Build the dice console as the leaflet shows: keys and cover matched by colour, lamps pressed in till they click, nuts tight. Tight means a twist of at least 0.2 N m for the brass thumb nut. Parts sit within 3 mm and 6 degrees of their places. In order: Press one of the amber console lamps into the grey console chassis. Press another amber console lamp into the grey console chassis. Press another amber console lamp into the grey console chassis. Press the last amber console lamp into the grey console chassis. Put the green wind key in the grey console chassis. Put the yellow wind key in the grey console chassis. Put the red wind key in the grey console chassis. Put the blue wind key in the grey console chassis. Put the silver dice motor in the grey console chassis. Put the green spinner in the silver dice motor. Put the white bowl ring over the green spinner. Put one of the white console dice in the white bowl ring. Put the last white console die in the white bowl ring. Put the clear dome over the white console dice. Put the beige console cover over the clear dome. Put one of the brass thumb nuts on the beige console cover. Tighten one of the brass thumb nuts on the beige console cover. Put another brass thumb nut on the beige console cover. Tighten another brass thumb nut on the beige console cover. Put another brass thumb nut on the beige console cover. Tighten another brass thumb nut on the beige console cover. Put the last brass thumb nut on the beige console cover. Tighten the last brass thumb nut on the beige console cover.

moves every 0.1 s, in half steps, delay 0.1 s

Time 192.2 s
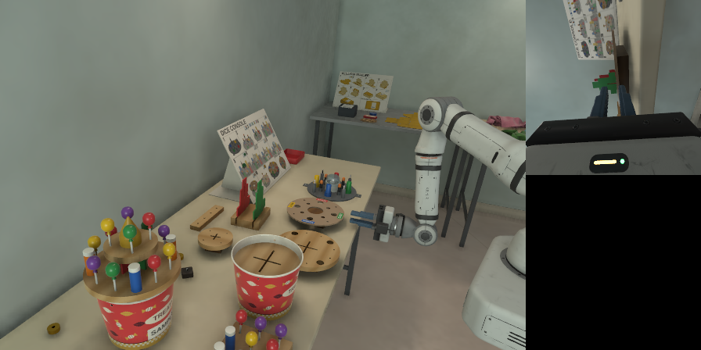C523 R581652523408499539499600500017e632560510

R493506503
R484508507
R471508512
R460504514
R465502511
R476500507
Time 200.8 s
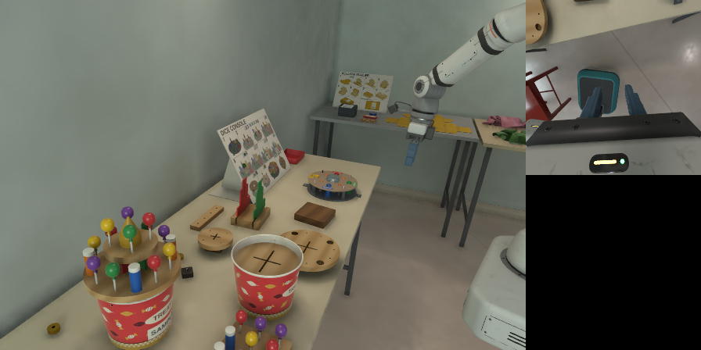C523 R620601517495600498545504589038e651489447

R500500498503494495500
R500502500
hold
hold
R500494500
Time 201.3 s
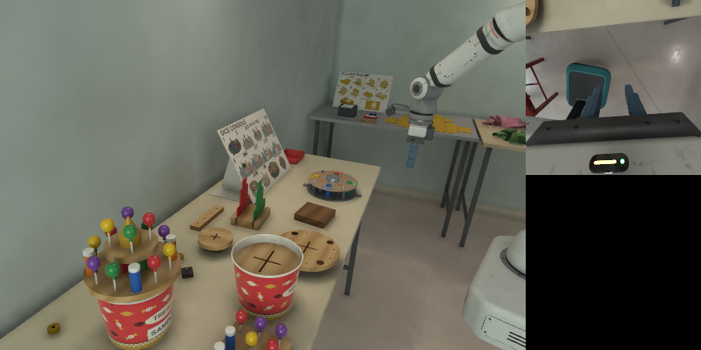C523 R620601516500600502539498592038e650489446

R500482500e500484500
R500466500e500466500
R500458500e500456502
R500460500e500456502
R500470500e500466502
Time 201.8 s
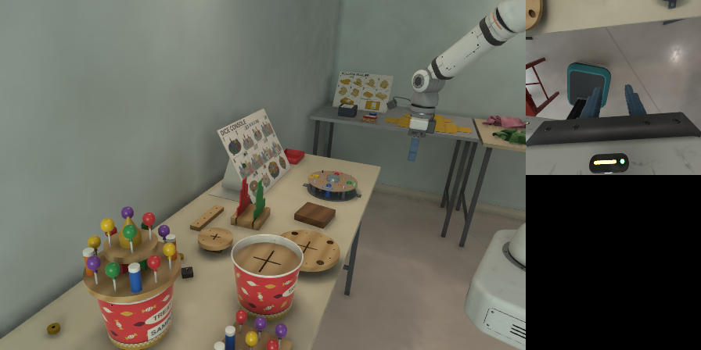C523 R620595516500600502540498592038e650483445

hold
hold
hold
hold
hold
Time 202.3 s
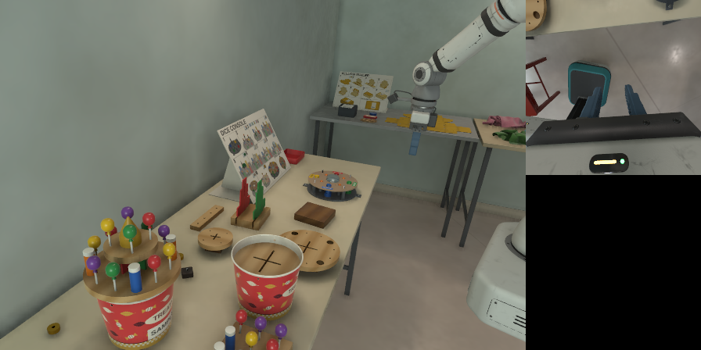C523 R620591516500600502540498592038e650479446

R500498500
B504500503
B509500507
B515500513
B521501522
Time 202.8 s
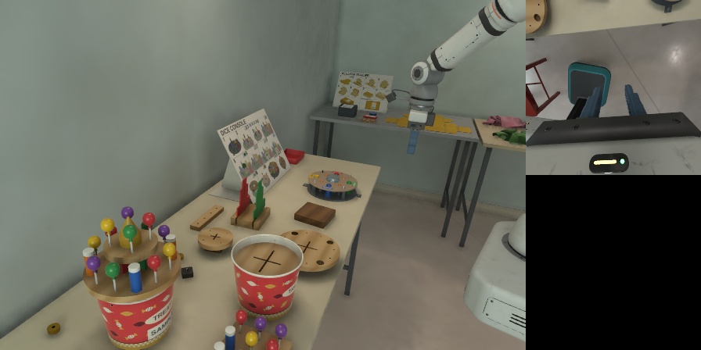C523 R618591518500600502539498592038e649479447

B527501529
R498500500 B533501534
B538502539
B543502543
B547503547
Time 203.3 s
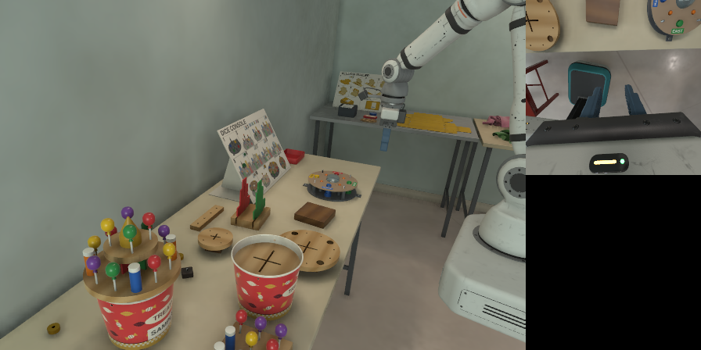C523 R596591523500600502532498595038e635479454

R498502500 B549503550
B551504552
B552505553
B553506553
B553507551
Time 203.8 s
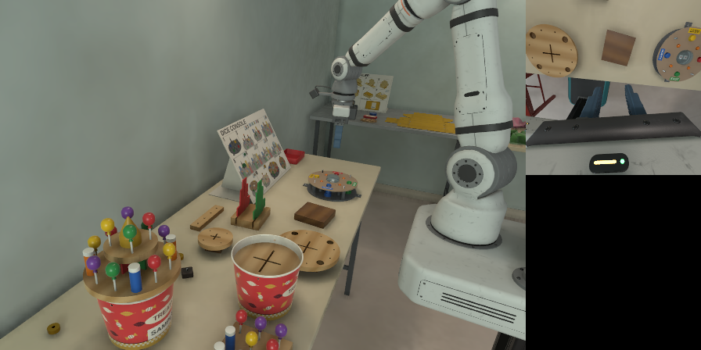C523 R559591527500600502518498598038e608479464

B553508547
B551509541
B547508534
R504498501 B543509528
B540510521
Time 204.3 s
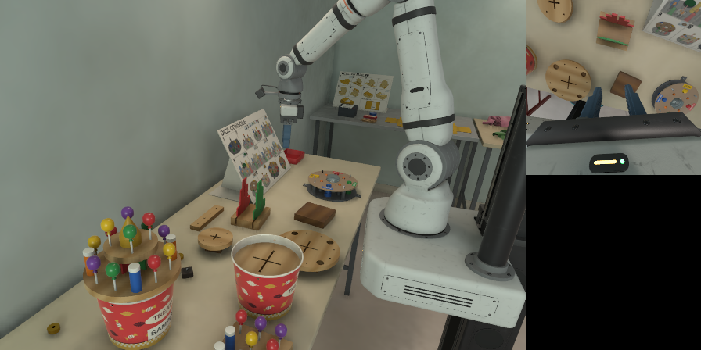C523 R520591523499600502500498600038e578479470

B535510518
B530510516
R504498501 B524511511
R502500500 B517512506
B511512500
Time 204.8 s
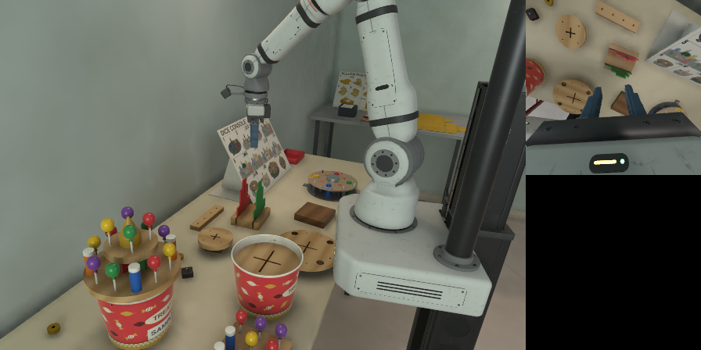C523 R496591519499600502491498600038e558479472

B505513494
hold
hold
hold
hold
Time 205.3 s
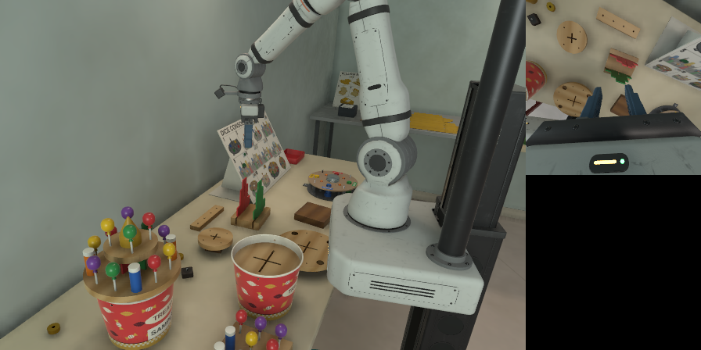C523 R493591520499600502491498600038e554479472

hold
R498500498 B500500500
R494506492500498500500
R480514481500496500500
R468526462500492500500
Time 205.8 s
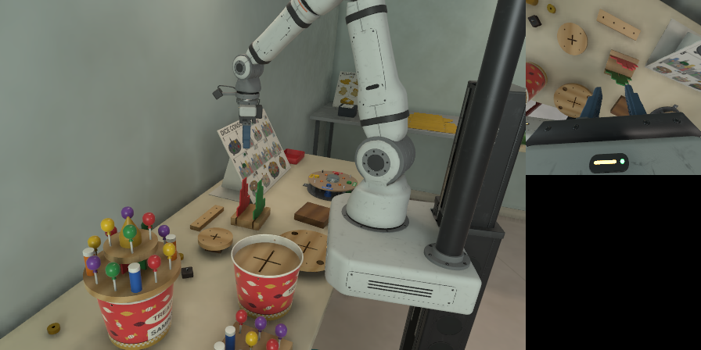C523 R491592519499600502490498599038e552479472

R453538444500486500500
R435554432498482500500
R427560424498482500500
R428562420500482500500
R428564418500482500500
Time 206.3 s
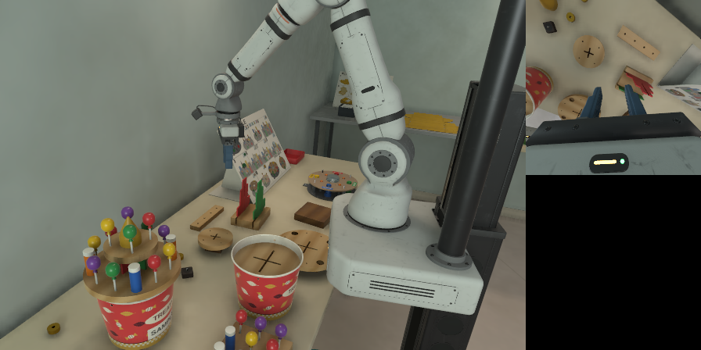C523 R477604502500600501477499597038e541483472

R430570421498480500500
R431574425498482502500
R434578428500482502500
R438584431500484502500
R443592436498484502500
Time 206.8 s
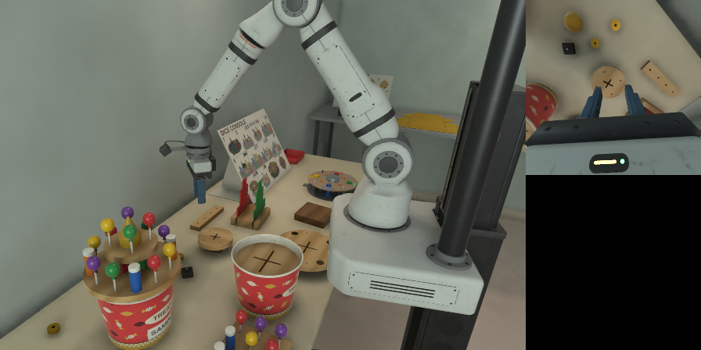C523 R459624482500600501461499592038e520493468

R449600445498486500500
R462598461500490500500
R475590474500494502500
R487566487
R495542495
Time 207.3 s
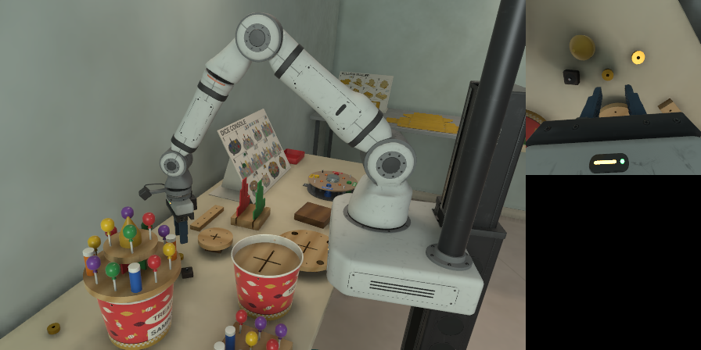C523 R448648471500600500452500588038e500511464

R498520500
hold
hold
hold
R499504494500498500500
R498512489500496500500
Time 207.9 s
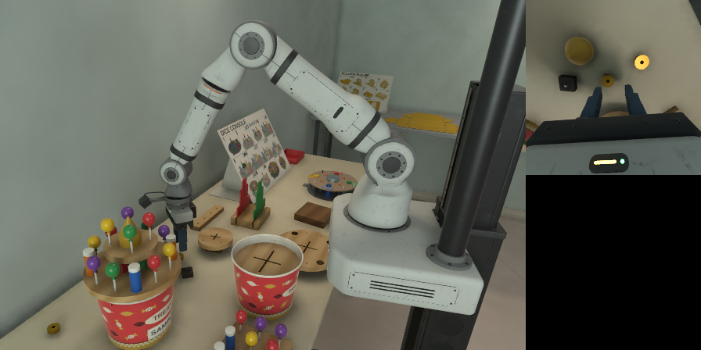C523 R448652471500600500452500588038e497515464

R497524485500496500500
R497532485500496500500
R498530489
R499520496
R502510500
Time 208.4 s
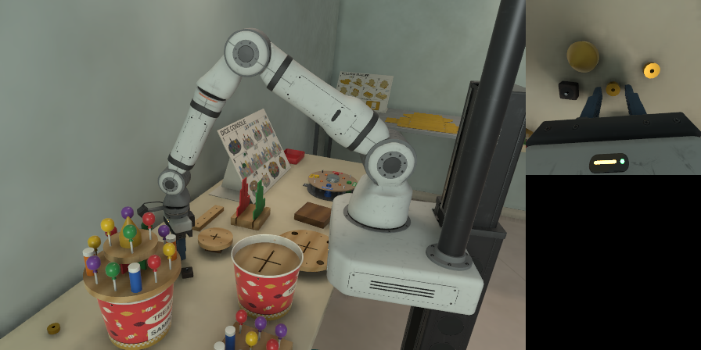C523 R447658467500600500450500586038e494519462

hold
R500500500
R500500500500500500462
hold
hold
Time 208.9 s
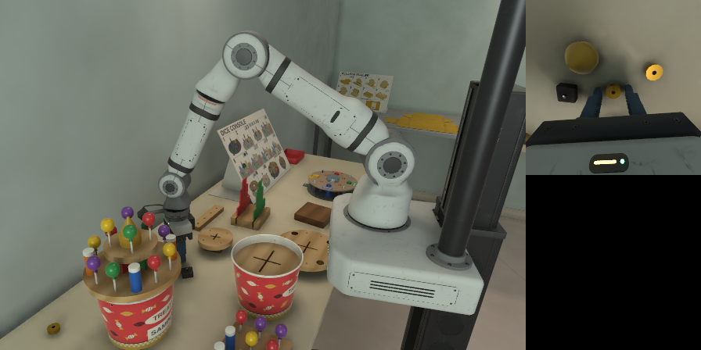C523 R447660467500600500450500586035e493521462

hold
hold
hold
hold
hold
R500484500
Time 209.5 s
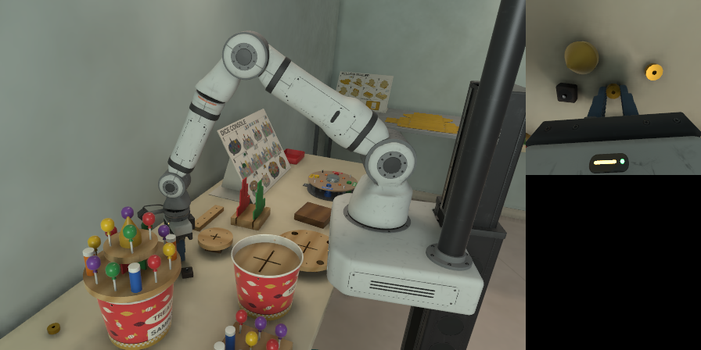C523 R447660467500600500450500586023e493521462

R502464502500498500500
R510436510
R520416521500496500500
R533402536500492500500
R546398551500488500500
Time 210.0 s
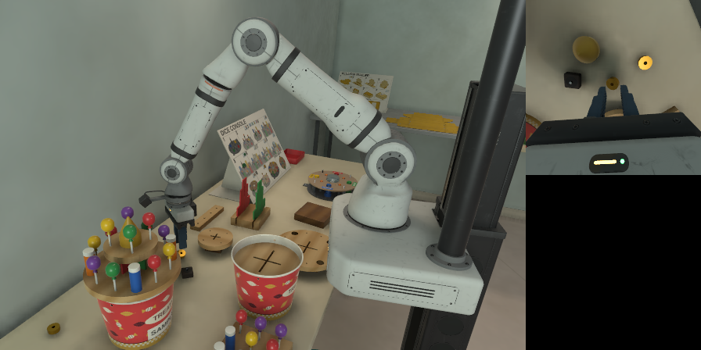C523 R449648470499600500448499586021e500511463

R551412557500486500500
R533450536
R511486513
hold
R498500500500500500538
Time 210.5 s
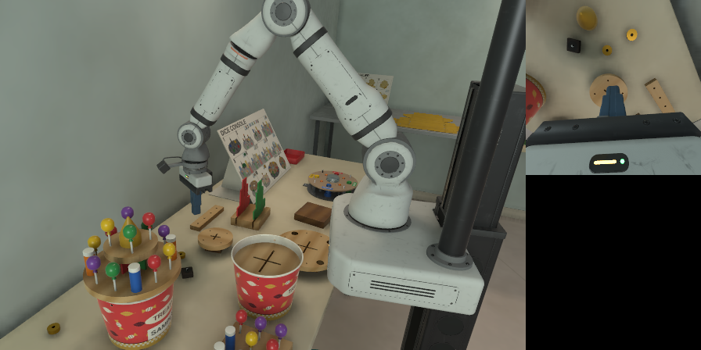C523 R458630480499600500442499581000e514498467

R495504493500494500500
R485514484500488500500
R470534471500478500500
R460552460500470500500
R462572461500470500500
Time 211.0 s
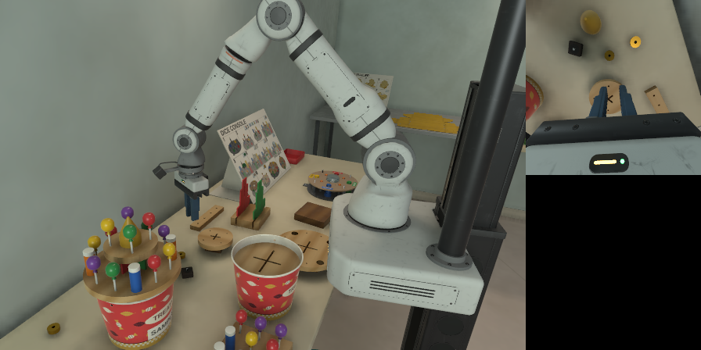C523 R455634476499600500435499576024e510501466

R468582468500476500500
R482570482500484500500
R494548492
R498522498
hold
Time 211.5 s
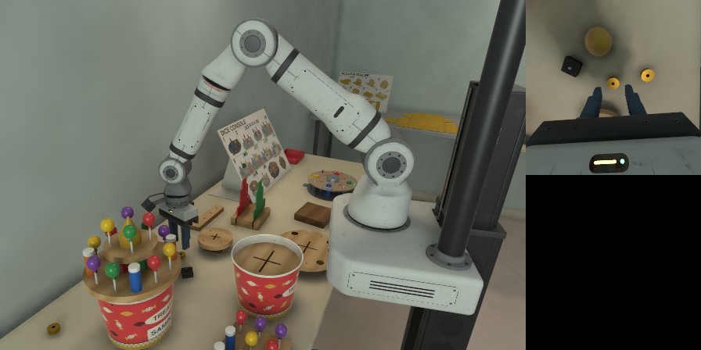C523 R448651469500600500422500562038e498514463

hold
hold
hold
R502514500500498500500
R502530500500496500500
R500536500
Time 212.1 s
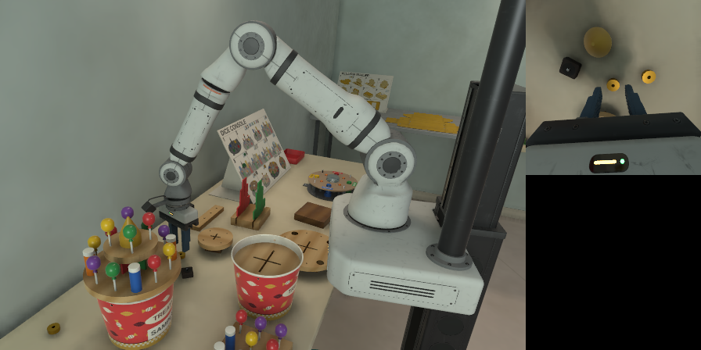C523 R448653469500600500421500562038e497516463

R500532500
R500520500
hold
hold
R502498500500500500462
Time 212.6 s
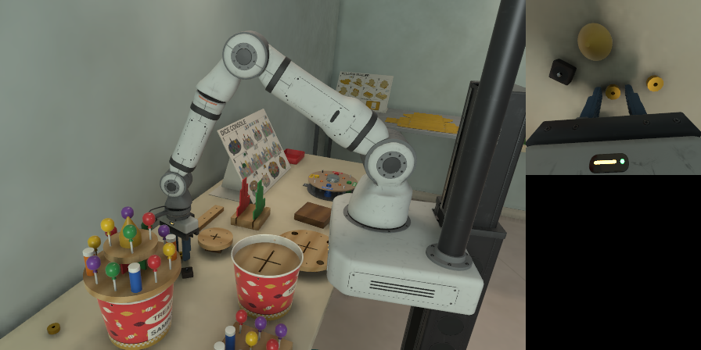C523 R448660469500600500421500561038e493521464

hold
hold
hold
hold
hold
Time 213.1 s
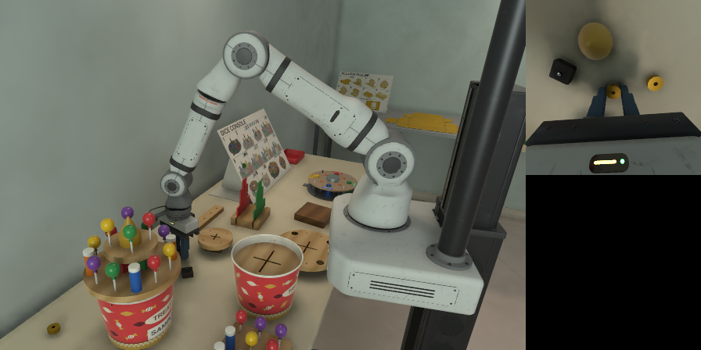C523 R448660469500600500421500561024e494520464

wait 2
R500484500
R502466502
R508440508500498500500
R518418518
R531402534500496500500
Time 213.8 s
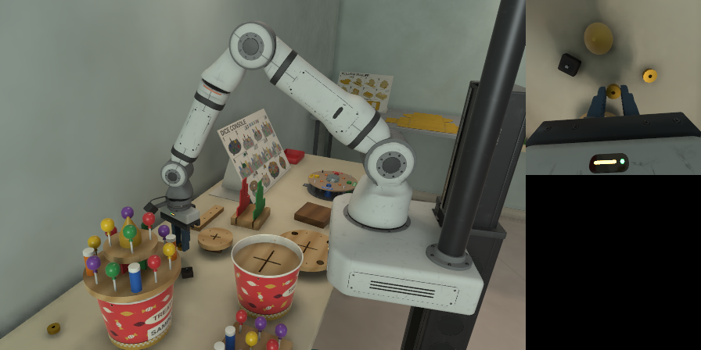C523 R449651471500600500420500560024e497515464

R544398549500494500500
R556404562500492500500
R564412572500490498500
R568424579500488498500
R571434584500488498500
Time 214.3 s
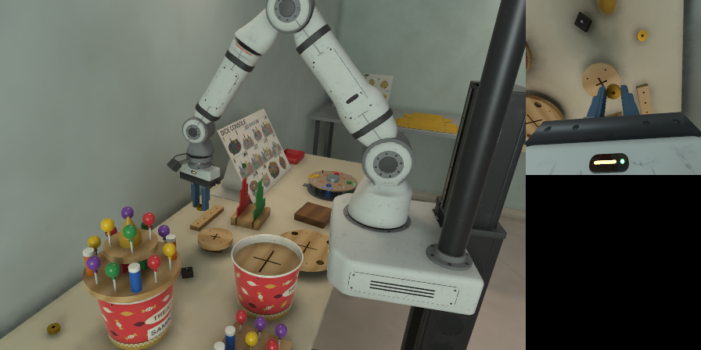C523 R463626486499600500416499555024e517496469

R577446587500490498500
R580454590500488500500
R582462592500488500500
R583470595502488498500
R585480597502488498500
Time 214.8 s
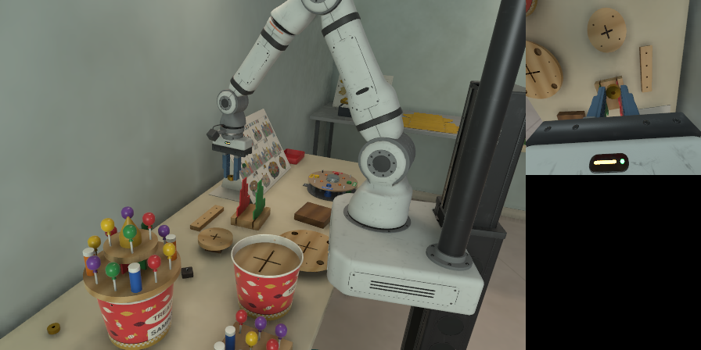C523 R484613509499600499411499546024e536486477

R587486595502488498500
R589492596500488498500
R589500596500486498500
R589508596502486498500
R590514592502488498500
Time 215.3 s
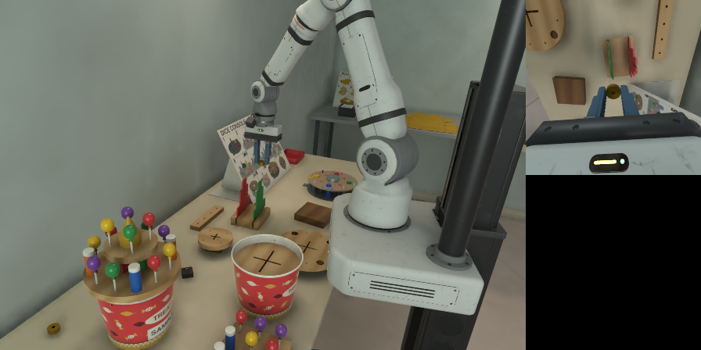C523 R507611534500600500406500535024e548484485

R592520590500488500500
R592526590500488500500
R590534590502488498500
R589540588502488498500
R587546585502488498500
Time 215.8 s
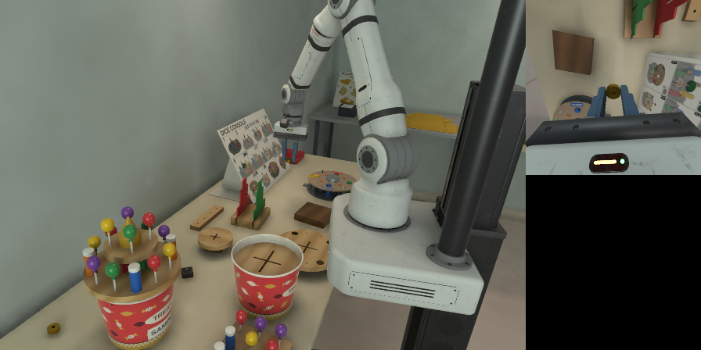C523 R531617557500600500403500525024e556488499

R586554585500488498500
R582562582500488498500
R577570577502490500500
R567574566502490500500
R553570555
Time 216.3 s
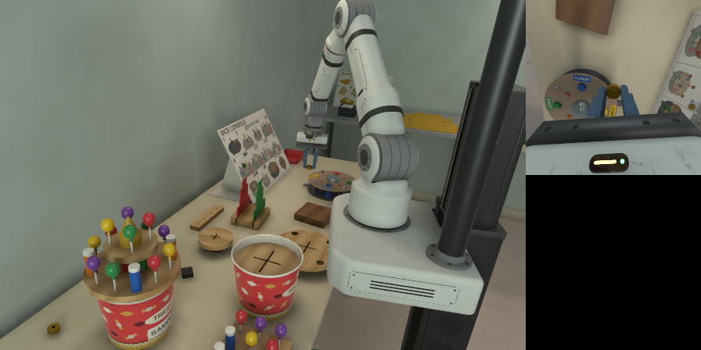C523 R553632578500600500401500515024e563499519

R533556536500496498500
R516540518
R507520506
hold
hold
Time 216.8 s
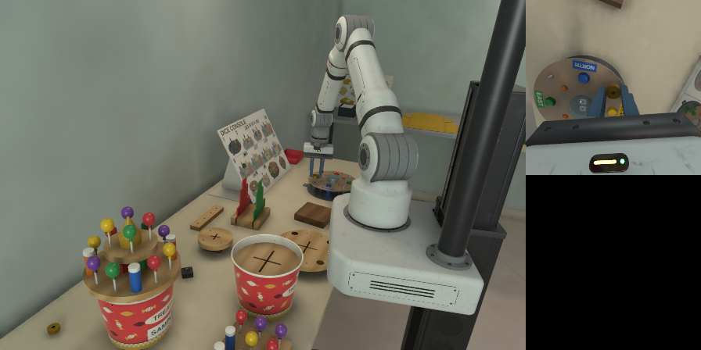C523 R559643584500600500401500512024e566509530

hold
R500502502
R499504504
R499504506
R499504506
R500504502
R500506500
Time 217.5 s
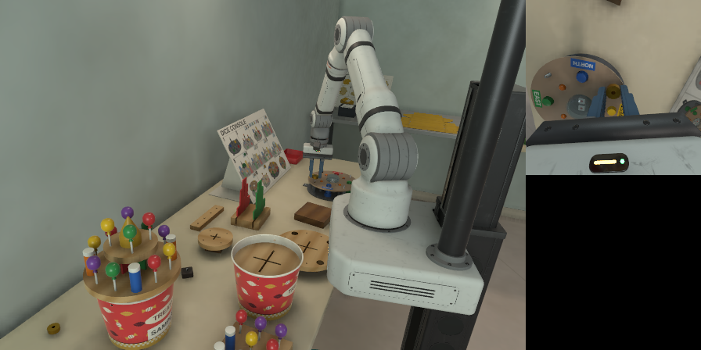C523 R559644585500600500401500512024e566510530

R500506500
R500508500
R500510500
R500512500
R500512500
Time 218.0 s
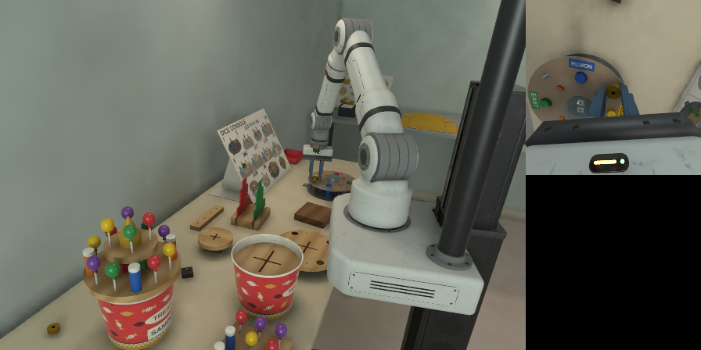C523 R559646585500600500401500512024e566512532

hold
R500500500
hold
hold
hold
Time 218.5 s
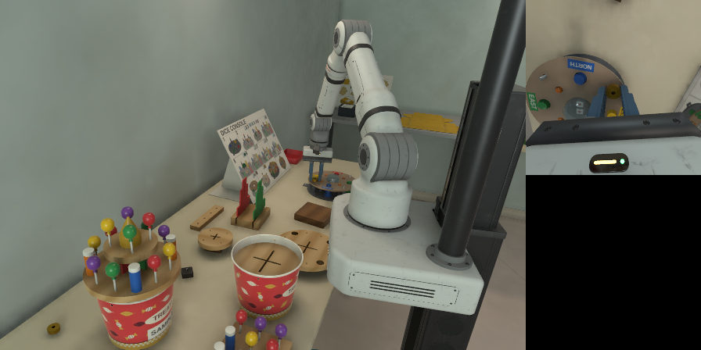C523 R559647585500600500401500512024e566512532

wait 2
R500500500502548500500
R500500500502598500500
R500500500502618500500
R500500500500620500500
R500500500500622500500
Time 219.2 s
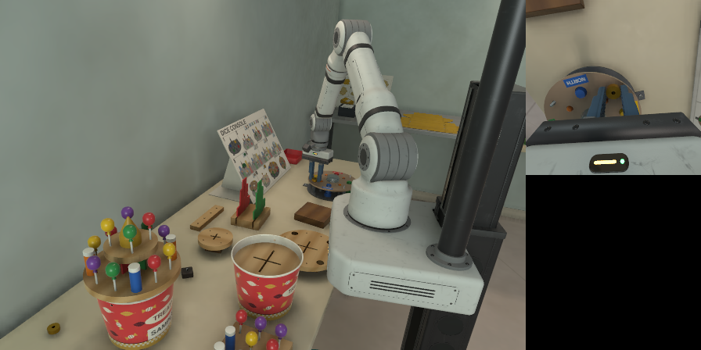C523 R559647585500600501422500563024e566512532

R500500500502622500500
R500500500502620500500
R500500500502620500500
R500500500502622502500
R500500500502622502500
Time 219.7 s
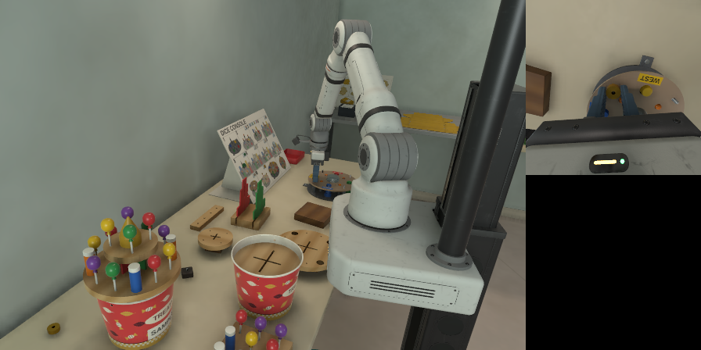C523 R559647585501600501521499598024e566512532

R500500500500620500500
R500500500500620500500
R500500500500622500500
R500500500500622500500
R500500500500622500500
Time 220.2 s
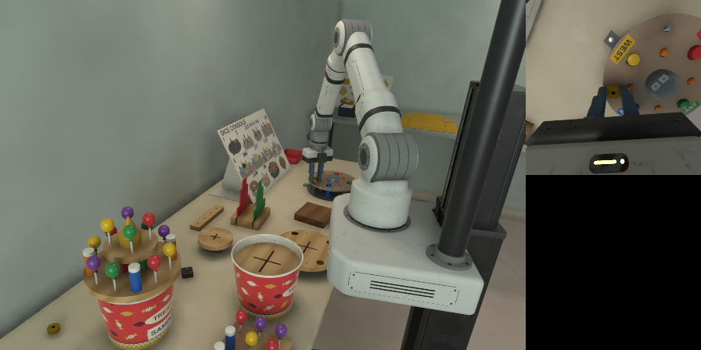C523 R559647585501600501597499525024e566512532

R500500500500622502500
R500500500500620502500
R500500500500620500500
R500500500500622500500
R500500500500622500500
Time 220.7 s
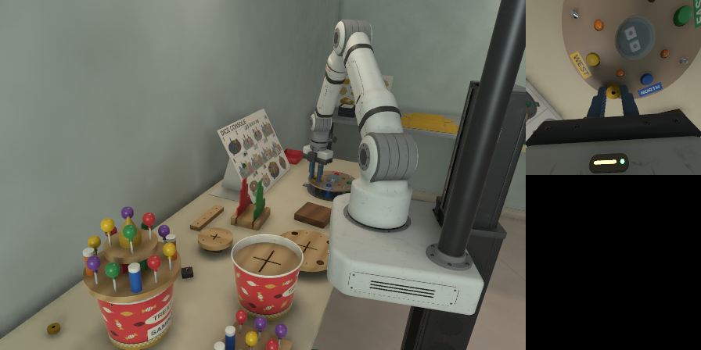C523 R559647585500600500566500425024e566513532

R500500500500622500500
R500500500500622500500
R500500500500620500500
R500500500500620500500
R500500500500622500500
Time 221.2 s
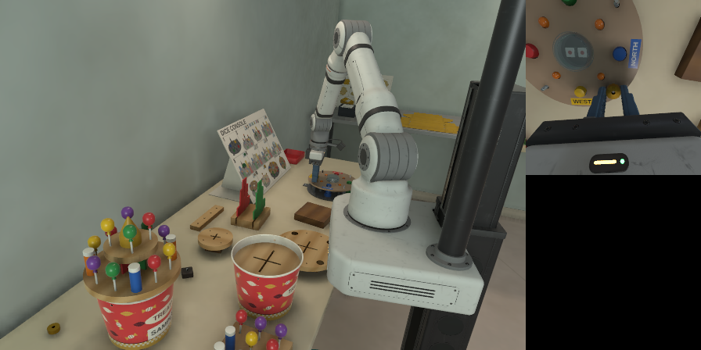C523 R559647585500600500462500407024e566513532

R500500500500614500500
R500500500500572500500
R500500500500528500500
hold
hold
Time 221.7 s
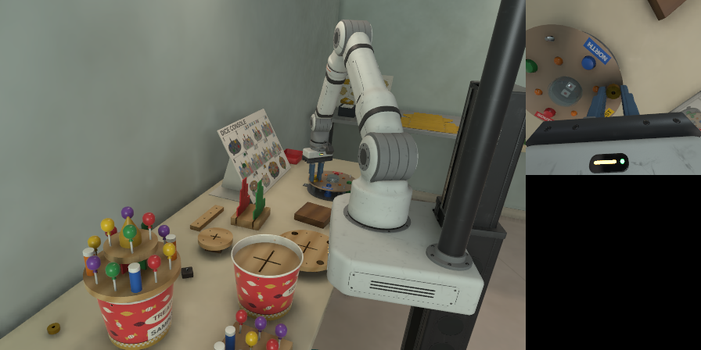C523 R559647585500600500409500459024e566513532

R500500500500500500510
R500500500500500500506
hold
hold
R500500500500492500500
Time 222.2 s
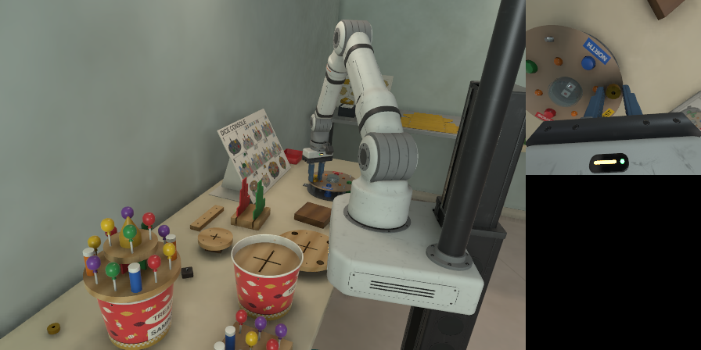C523 R559647585500600500408500460030e566513532

R500500500500452500500
R500500500500410500500
R500500500500390500500
R500500500500386500500
R500500500500384500500
